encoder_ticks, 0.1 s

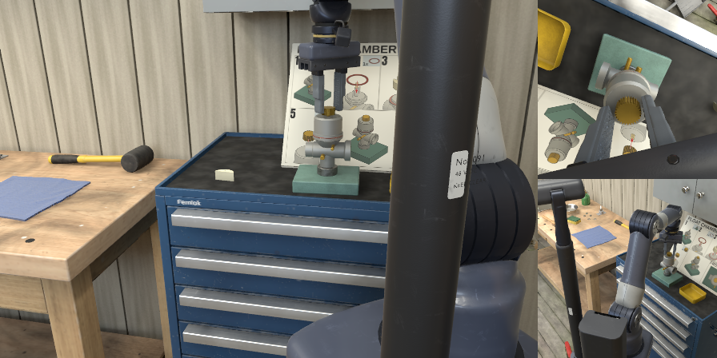R joints 11 30 70 0 80 165, 534 -93 167, 1 -1 -100, -7 100 -1, 33. Torso joints 551. Base. Camera -320 378 366, 87 -35 -34, -38 -93 -2
2174,2385,2846,2045,2955,3924,33,551,0,0,2048

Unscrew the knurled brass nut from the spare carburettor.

2174,2385,2846,2045,2956,3924,0,551,0,0,2048
